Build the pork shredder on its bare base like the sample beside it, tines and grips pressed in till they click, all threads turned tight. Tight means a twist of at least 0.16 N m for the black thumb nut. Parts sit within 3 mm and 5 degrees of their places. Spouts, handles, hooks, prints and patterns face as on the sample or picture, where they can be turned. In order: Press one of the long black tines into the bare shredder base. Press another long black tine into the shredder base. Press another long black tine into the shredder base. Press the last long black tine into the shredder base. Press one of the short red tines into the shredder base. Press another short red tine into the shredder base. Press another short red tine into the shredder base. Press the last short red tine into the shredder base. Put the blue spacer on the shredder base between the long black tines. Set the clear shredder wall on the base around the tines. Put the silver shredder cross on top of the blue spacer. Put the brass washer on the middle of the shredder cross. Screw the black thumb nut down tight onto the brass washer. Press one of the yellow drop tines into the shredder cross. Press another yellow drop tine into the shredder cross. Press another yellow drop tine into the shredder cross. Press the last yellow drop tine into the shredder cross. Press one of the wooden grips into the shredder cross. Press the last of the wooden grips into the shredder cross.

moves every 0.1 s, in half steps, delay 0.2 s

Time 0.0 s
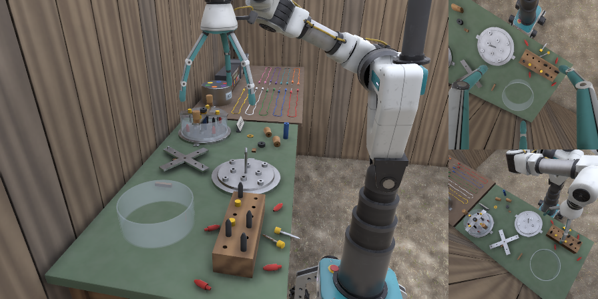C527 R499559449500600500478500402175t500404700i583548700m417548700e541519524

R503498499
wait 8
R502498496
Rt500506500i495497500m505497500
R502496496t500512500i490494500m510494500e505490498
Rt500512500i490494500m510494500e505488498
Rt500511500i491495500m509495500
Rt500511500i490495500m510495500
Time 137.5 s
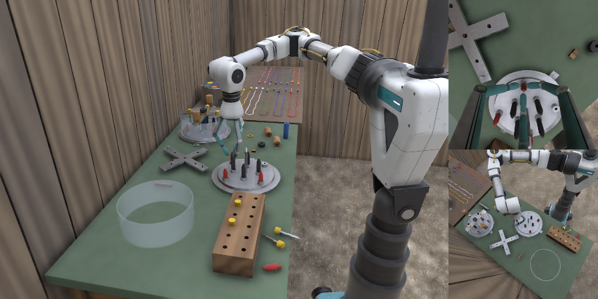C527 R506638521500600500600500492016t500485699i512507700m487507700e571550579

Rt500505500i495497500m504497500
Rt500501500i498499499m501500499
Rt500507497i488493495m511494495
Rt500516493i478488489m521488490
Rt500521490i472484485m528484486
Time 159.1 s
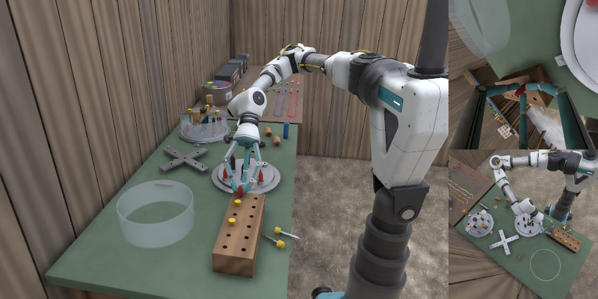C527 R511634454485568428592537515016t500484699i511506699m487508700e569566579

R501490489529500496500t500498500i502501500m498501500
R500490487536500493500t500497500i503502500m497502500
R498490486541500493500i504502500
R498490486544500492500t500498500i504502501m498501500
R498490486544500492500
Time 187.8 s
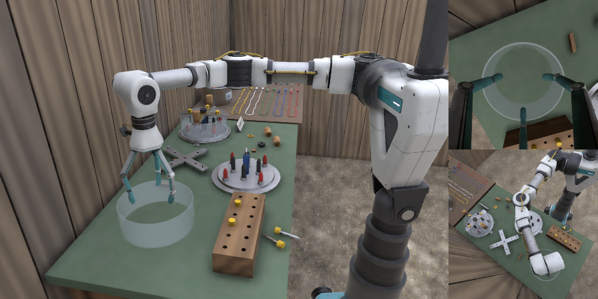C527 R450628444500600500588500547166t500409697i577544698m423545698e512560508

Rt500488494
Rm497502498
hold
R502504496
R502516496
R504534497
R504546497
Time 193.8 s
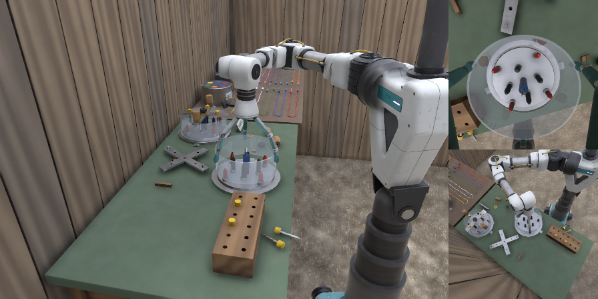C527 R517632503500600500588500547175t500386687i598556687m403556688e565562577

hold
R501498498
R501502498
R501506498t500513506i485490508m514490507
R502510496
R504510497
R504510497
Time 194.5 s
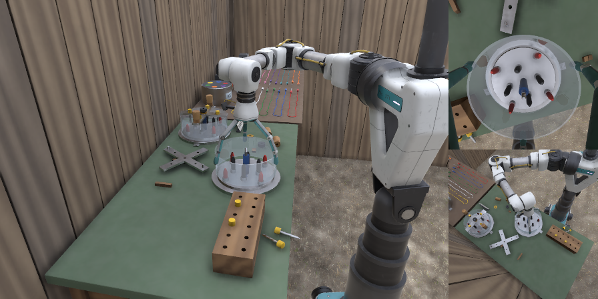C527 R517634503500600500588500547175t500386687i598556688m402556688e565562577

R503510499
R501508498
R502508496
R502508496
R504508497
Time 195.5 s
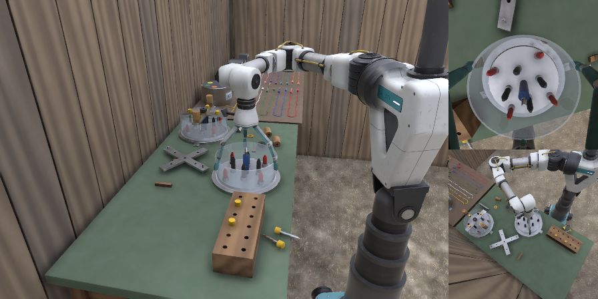C527 R517638503500600500588500547175t500386687i598556688m402556688e565564577

Rt500506503i493496504m506496504
R501494498t500499500i501500500m500499500
R501484498i501500499m500500499
R501470498t500498500i501500499m499501499
R504450497t500498499i501501498m498501498
R504438497t500496498i503502498m497502498
R504442497t500494498i507504497m493504497
R502454496t500494498i506504497m494504497
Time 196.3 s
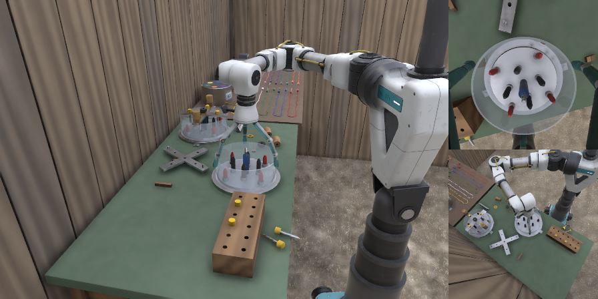C527 R517634503500600500588500547175t500383686i600557686m400557686e565563577

R501474498m496503498
R501486498
Rt500499499
hold
hold
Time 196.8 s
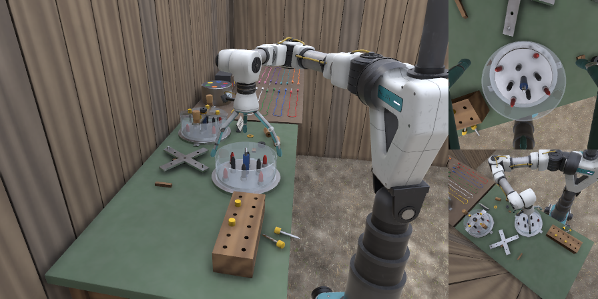C527 R517626503500600500588500547175t500376684i607562683m393562683e564561577

Rt500501501i499500501m501500501
Rt500508505i494496505m506496505
Rt500518511i485491511m515491511
Rt500523514i480488514m520488514
Rt500519510i483491511m517490511
Rt500510505
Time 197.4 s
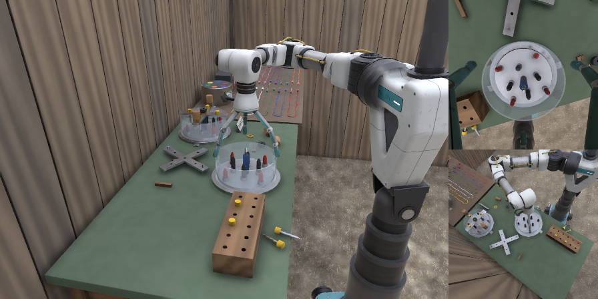C527 R517626503500600500588500547175t500389692i597556691m403556691e564561577

hold
Ri499499501m501500501
hold
R504494497t500506500i494496500m506497500
R504488497t500512500i489494500m511494500
R501478498t500512500i490494500m510494500
R498470499t500512500i490494500m510494500
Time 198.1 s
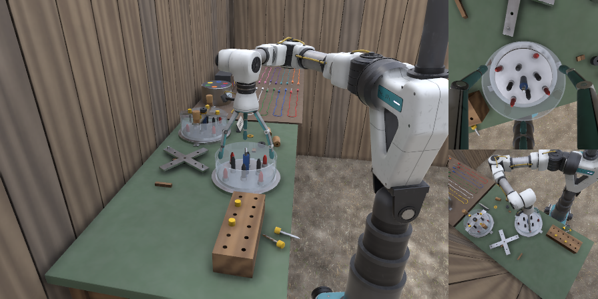C527 R517626503500600500588500547175t500406699i581547700m419547700e564561577

R493464501500502500500t500512500i490494500m510494500
R489460504t500512500i490494500m510494500
R481464509500506500500t500512500i490494500m510494500
R470472512500508500500t500512500i489494500m510494500e500488500
R460484519500510500500t500512500i489494500m510494500
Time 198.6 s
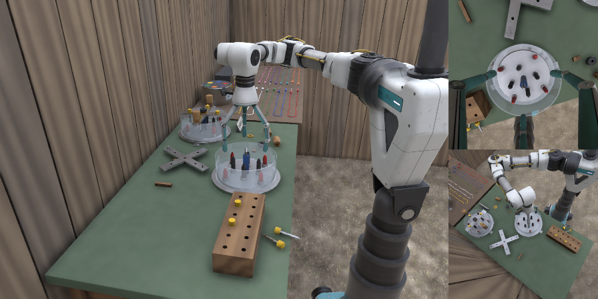C527 R516619504500600500589500546129t500430699i562535699m438536700e564559577

R450494523500512500500t500512500i489494500m510494500
R443504527502514501500t500512500i489494500m510494500
R441510528502514501500t500512500i490494500m510494500
R440512529502514501500t500501500i498499500m502499500
R438510529499514502500t500506499i492495499m508496499
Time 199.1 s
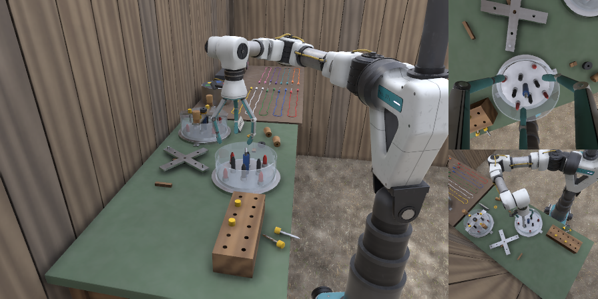C527 R507617508500600500592500539093t500448699i546527699m453527700e562558576

R438510529499516502500t500503500i498499500m502499500
R438512529501516503500t500504500i497498500m504498500
R438512529502516501500t500505500i494496500m507496500
R438512529502514501500t500501500i499500500m502499500
R438512529500514500500t500499500i501501500
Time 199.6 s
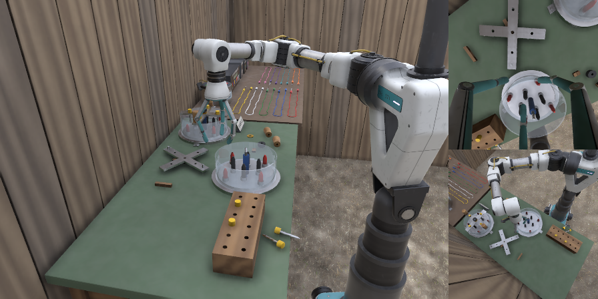C527 R493620515500600500596500528076t500456699i538522699m461523699e558559574

R438512529501514503500
R438510529501516503500e478498485
R440510529501516503500m499500500
R440510529499516502500
R437512530499514502500
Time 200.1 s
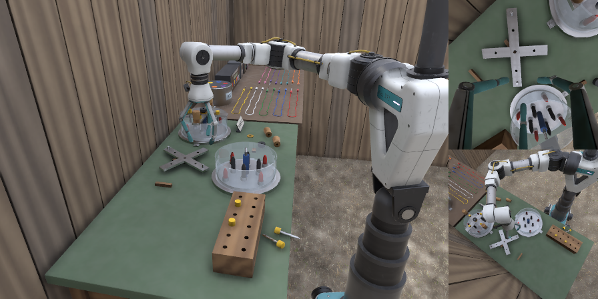C527 R477624523501600500599499516073t500457699i537522699m463522699e551559569

R438512529502514501500
R438514529502514501500
R444518525502514501500
R451526524501512503500
R462534520501510503500
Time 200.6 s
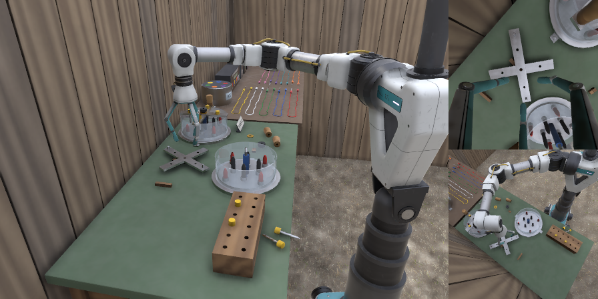C527 R463627530501600500600499505073t500457699i537522699m463521699e544560564

R472542513501508503500
R483544508
R489540504
R497532501
R500522500
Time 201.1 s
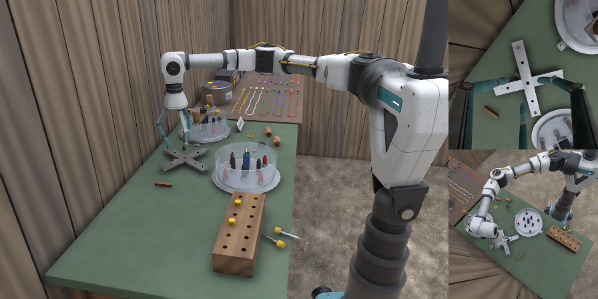C527 R456635533500600500600500499073t500457699i537522699m463521699e541563561

R502512496
hold
hold
hold
hold
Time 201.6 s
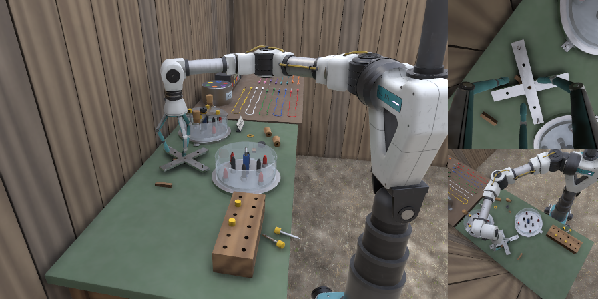C527 R455640534500600500600500499073t500457699i537522699m463521699e541565561

R503512499
R503528499499500497500
R503540499
R504540497
R504532497
R504524500
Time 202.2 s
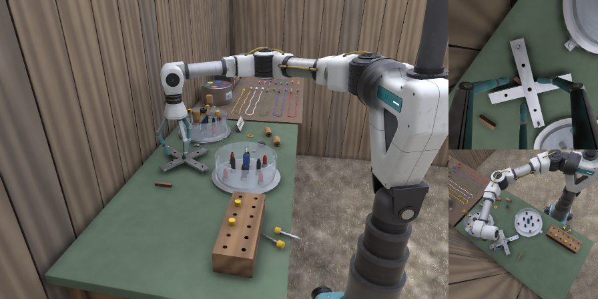C527 R455645534501600500600499499073t500457699i537522699m463521699e540568560

R503512499
R503506499
hold
Rt500503500i498499500m502499500
Rt500505500i496497500m504498500
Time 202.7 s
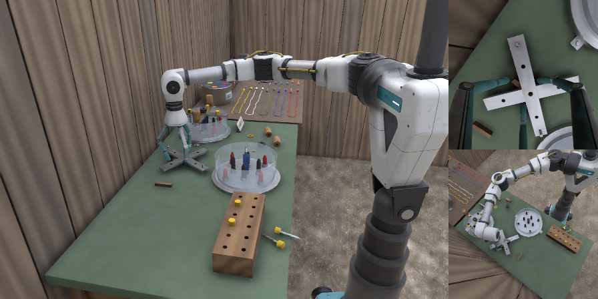C527 R455650534501600500600499499073t500457699i537522699m463521699e540569560

Rm504498500
Rt500505500i496498500m504498500
Rt500505500i496498500m504498500
Ri496498500m504498500
Rt500499500i496498500m504498500
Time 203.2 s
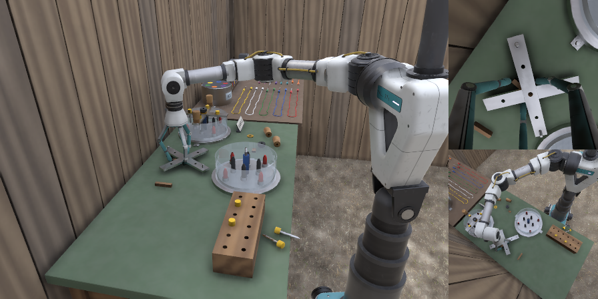C527 R455650534501600500600499499063t500462699i533519699m467519699e540569560

Rt500503500
Rt500510498i489493498m511493498
Rt500518496i480488495m520488495
Rt500522494i474486492m526485492
Rt500518496i475489492
Rt500518496i472491492m529491492
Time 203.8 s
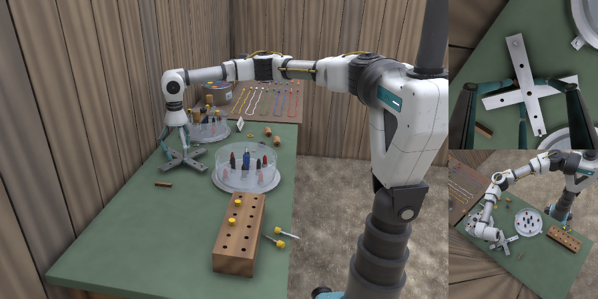C527 R455650534501600500600499499051t500468698i529513699m471514699e540569560

Ri471494492m529495492
Rm529496492
Ri470496492m529497492
Ri470497492
Rm530497492
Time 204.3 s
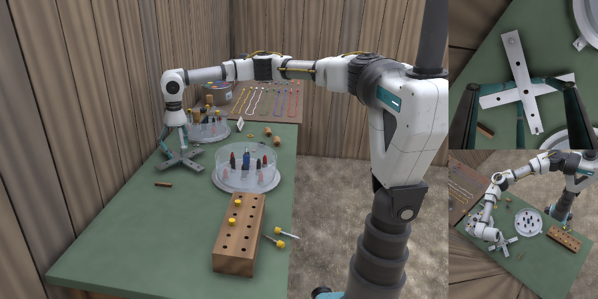C527 R454650534500600500600500499043t500475697i528507698m472507698e540569560

Rm530498492
Ri470497492
hold
Ri469498492m530497492
Rt500515496
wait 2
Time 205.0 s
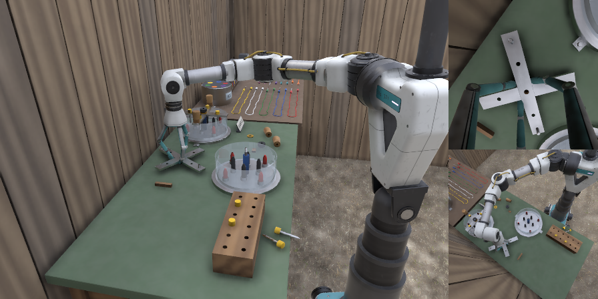C527 R454650534500600500600500499043t500475697i528508699m472508699e540569560

Rm531497492
Rt500515497
Rm531498492
hold
Ri469497492m531497491
Rm531496491
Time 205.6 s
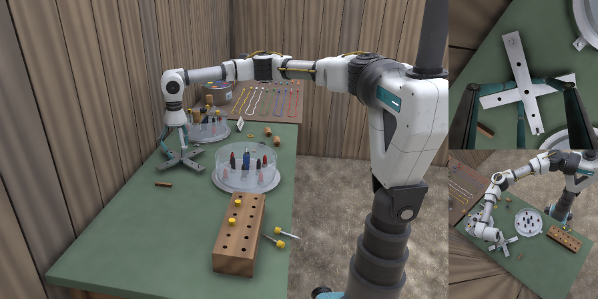C527 R454650534500600500600500499044t500474698i528509699m472509699e540569560

Rt500514496
hold
Ri468497491
hold
hold
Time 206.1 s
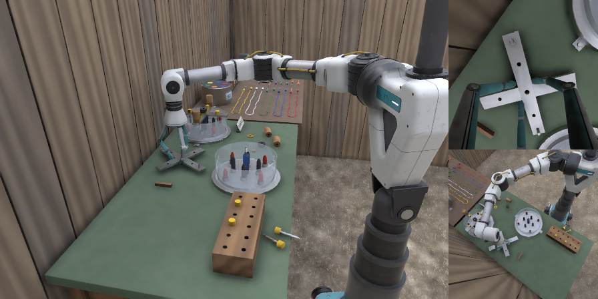C527 R454650534500600500600500499044t500474698i528509699m472510699e541569560

hold
Rm531497491
hold
Ri468497491
Rt500513497
Rm532497491
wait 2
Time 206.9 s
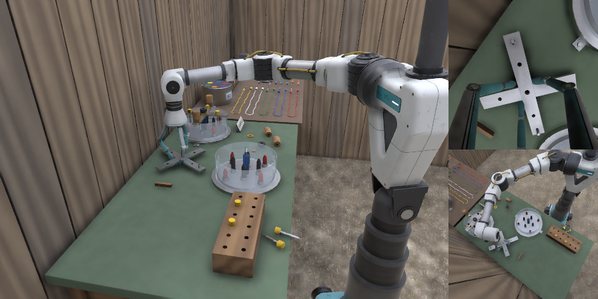C527 R454650534500600500600500499044t500474698i528510699m472510699e541569560

hold
Rm532497491
hold
Ri468497491
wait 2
Rt500512497
Rm532498491
hold
Ri468498491
hold
Rm532496491
hold
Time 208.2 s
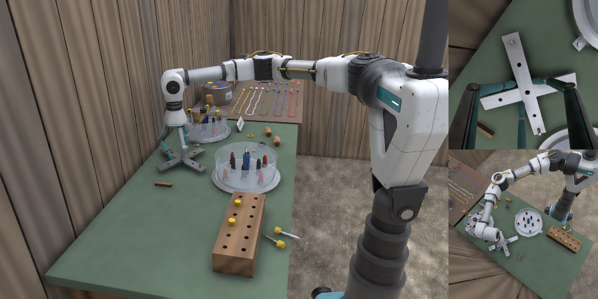C527 R454650534500600500600500499045t500474698i528510699m472512699e541569560

hold
hold
R510484498
R510464498
R512434497501502498500
R516406494500506500500t500510497i472489491m528489491
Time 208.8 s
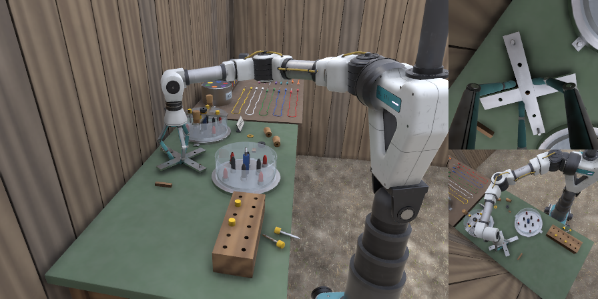C527 R455648534501600500600499499041t500480696i528511699m472512699e541568560

R529392485500514500500t500506498i473487491m528488491
R547394475500522500500e525460523
R571412467500532500500i471490491m529489490
R584434462500538500500i470491491m529490491
R592458459501542498500t500508498m528491491
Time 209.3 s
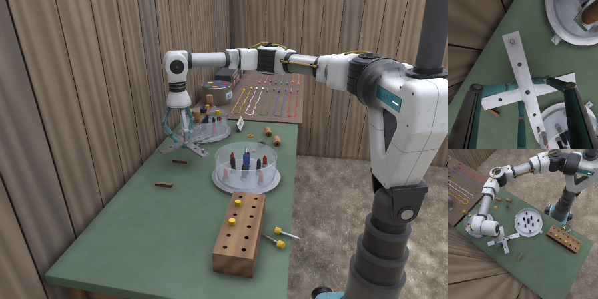C527 R461630531500600500599500489040t500482696i529510699m472511699e543562563

R592470459501542498500
R595476458501544498500i471492491
R595478458500544500500
R595480458498544499500t500507498i470492491m529491491
R592480459498542499500
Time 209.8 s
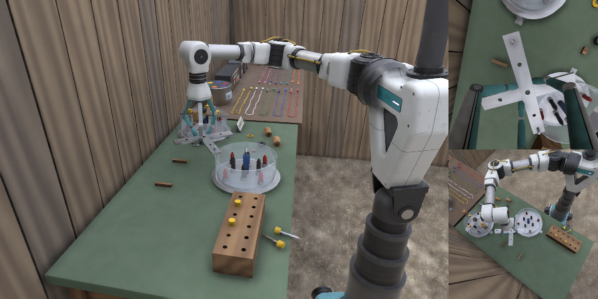C527 R482622522499600501590501455039t500482696i528511699m472511699e555559572

R592480459499542497500
R593480457501544498500
R593480457500544500500m529492491e535490519
R589482460500542500500
R578486466498536499500i470492491
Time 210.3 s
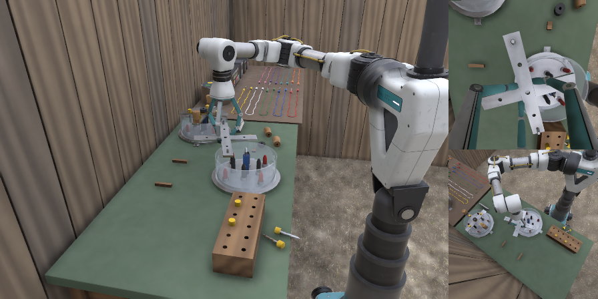C527 R500619514499600501573501431039t500482696i528511699m472511699e561559575

R564494470499530497500
R542506480499520497500m530492491
R526516488
R512514492500504500500i470493491
R506506496500502500500m530493491
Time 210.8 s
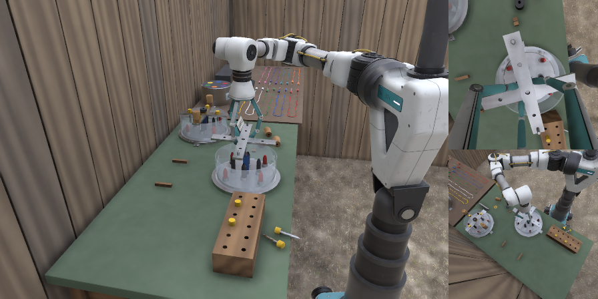C527 R514618508499600501555501416039t500482696i528511699m472511699e566558578

hold
hold
Ri469493491
R503498495496500498500
R504502491495500497500
R506504492494500495500
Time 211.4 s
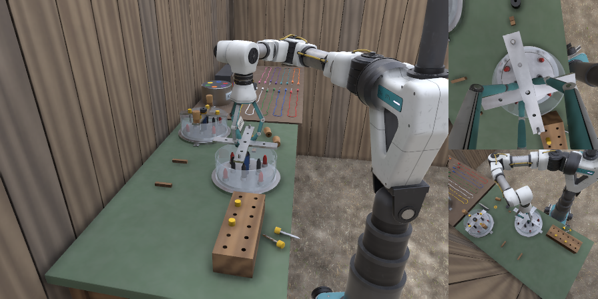C527 R515620507500600500554500416039t500482696i528511699m472511699e567559578

R506506492494500495500
R505506494m531493491
R504508495m531494491
R504508497t500506499
R504508497i469494491
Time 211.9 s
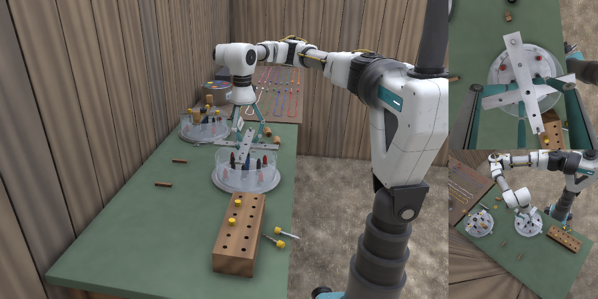C527 R516622506503600496553496416039t500483696i528511699m472512699e567560578

R504508497
R502508496i468494491
R501508498
R501510498
R503510499
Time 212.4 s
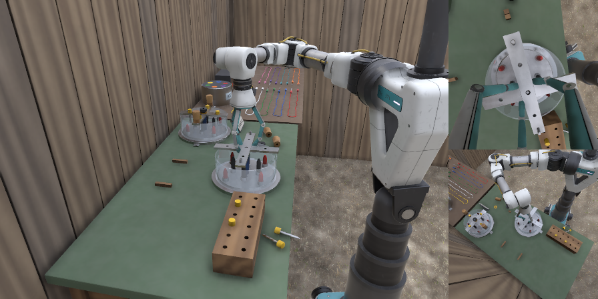C527 R516625506502600496553496416039t500483696i528512699m472512699e567560578

R504508497
R504508497
R502508496t500505499
R501508498
R501508498
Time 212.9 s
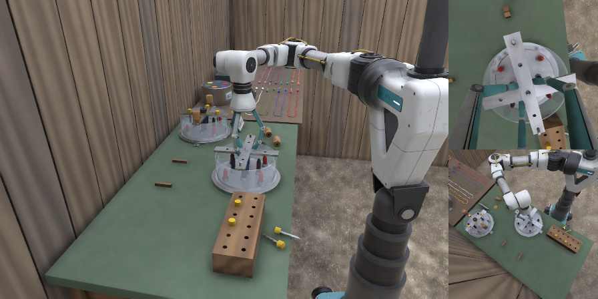C527 R516628506502600496553496416039t500483696i528512699m472512699e568561578

R504506497
hold
R504498497
Rt500504498
hold
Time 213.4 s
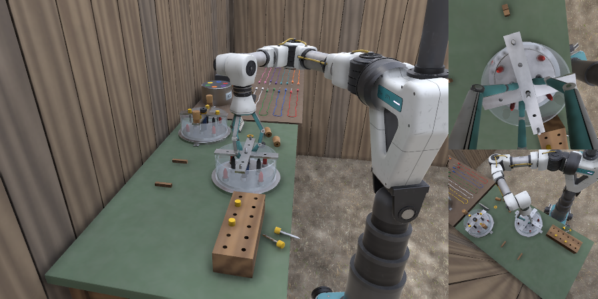C527 R516630506502600496553496416039t500483696i528512699m472512699e568562578

hold
R501498498t500503500i480494495m520494495
R501494498t500501500i495499499m505499499
R503480499t500499500i500501500m500501500
R504466497t500499500i501501500m499501500
R504456497t500498500i501501500m499501500
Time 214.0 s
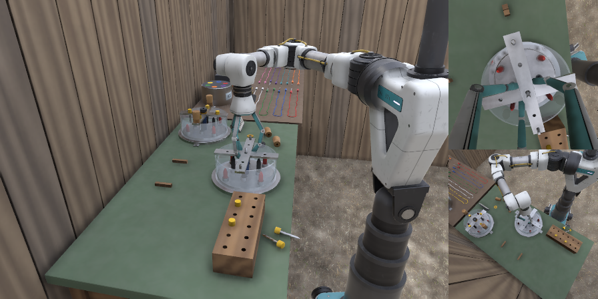C527 R516630506502600496553496416041t500482696i529512699m471512699e568562578

R504458497t500496501i502502500m498502500
R501472498t500486502i506506500m494505500
R501484498t500479502i510509500m490508500
Rt500483502i507507500m493507500
Rt500491501i502503500m498504500
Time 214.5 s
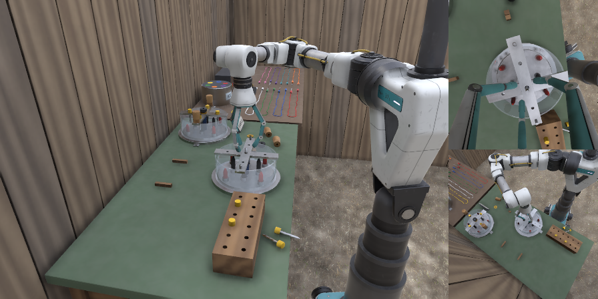C527 R516623506502600496553496416051t500475697i532515699m468515700e567560578

Rt500497501m501501500
Rt500498500
Rt500491502i506504502m494504502
Rt500475503i521512503m479512503
Rt500464502i535521501m465520501
Rt500465499i536521498m464521498
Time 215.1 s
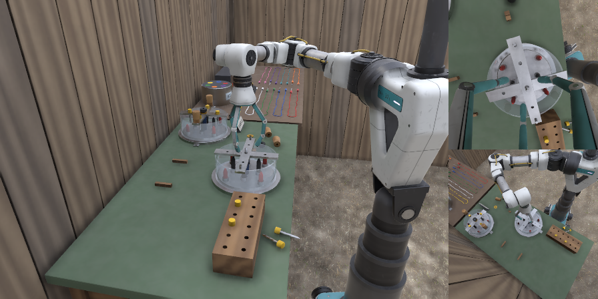C527 R516622506502600496553495416085t500451701i543524701m458524701e567560578

Rt500473497m477514497
hold
hold
hold
R503494499t500502500i498499500m502499500
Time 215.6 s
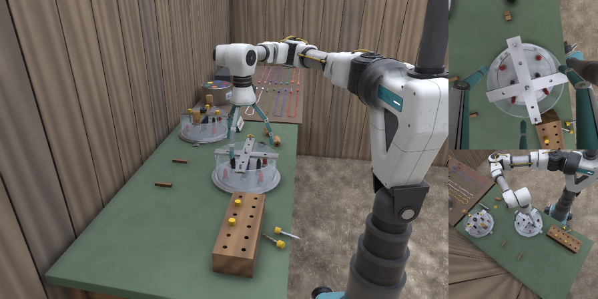C527 R516622506502600496553495416175t500405700i583548700m417548700e567560578

R503488499t500508500i493496500m507496500
R504482502t500511500i491495500m509494500
R502480505500498500500t500511499i491495499m508495499
R503482512500496500500t500511499i491495499m508495499
R504486520500494500500t500511500i491495500m509495500
R507492528500492500500t500513500i490494500m510494500
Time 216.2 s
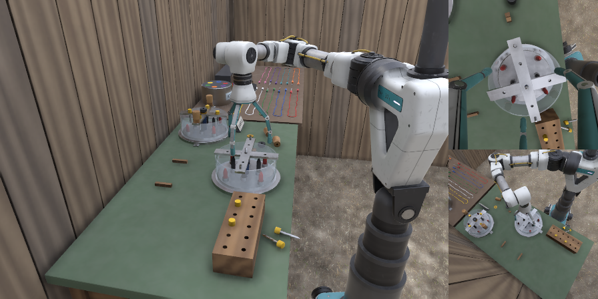C527 R516620506502600496554495416155t500416700i573542700m427542700e568559578

R508496535501490503500t500513500i490494500m510494500
R508498544501486503500t500512500i490494500m510494500
R509498548501484503500t500513500i490494500m510494500
R509500553500484500500t500513500i490494500m510494500
R510500555500484500500t500512500i490494500m510494500
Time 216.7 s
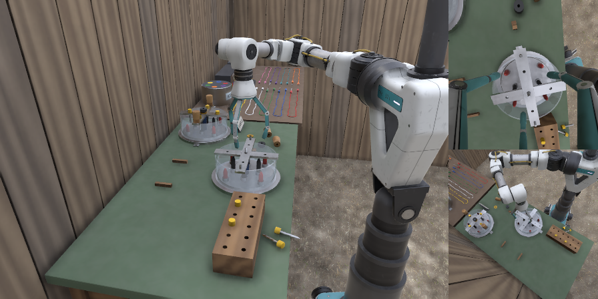C527 R517619513502600496559496420117t500437699i557533700m443533700e574559581

R509500557502484501500t500512499i490494500m510494500
R511500558502482501500t500512489i490494499m510494500
R511500556502482501500t500512479i490494489m510494491
R510500555502482501500t500512472i490494479m511494481
R510498555501484503500t500509481i490494472m510494471
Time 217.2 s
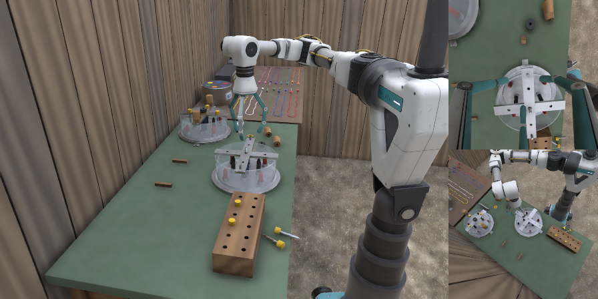C527 R519619526502600497569496428077t500459696i540523699m459523700e584560584

R510498555501484503500t500504491i492496480m508495478
R511498556502484501500t500502498i497499490m502499488
R509500557502482501500t500502499i501501501m499501501
R509500557502482501500t500501500i499500500m501500500
R510500555502482501500i499499499
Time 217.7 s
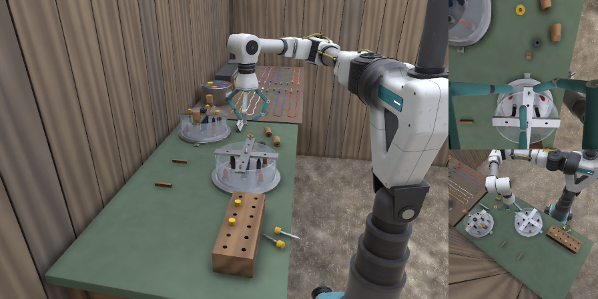C527 R520619538501600497578497437043t500472668i524514668m475514668e595560586

R511498556502484501500
R510498555502484501500
R509500557502484501500e534504503
R509500557502482501500e532504502
R509500557500482500500e532504502
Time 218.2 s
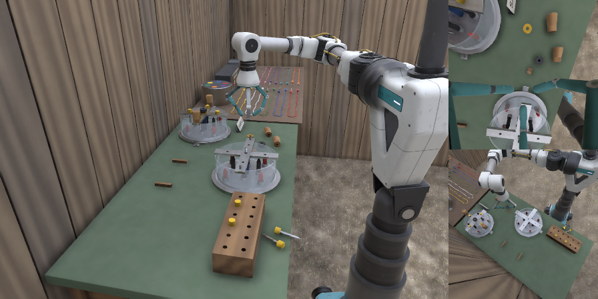C527 R522620551501600498586498448042t500473668i524514668m476514668e603559587

R510498555499482502500e530504501
R511498556502484501500
R510498555502484501500
R509498557502484501500
R510500555502482501500
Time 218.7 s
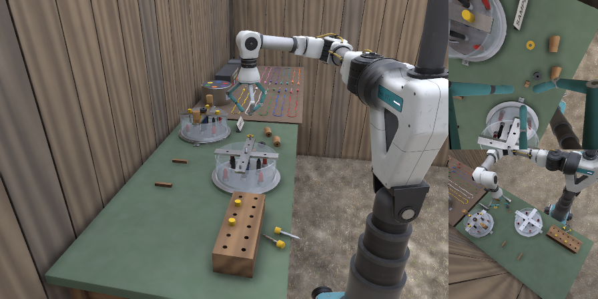C527 R524620566501600498592498461042t500473668i524514667m476514668e610560587

R511502556502482501500
R510504555502482501500
R510510555502484501500
R509516553502484501500
R509524548502486501500
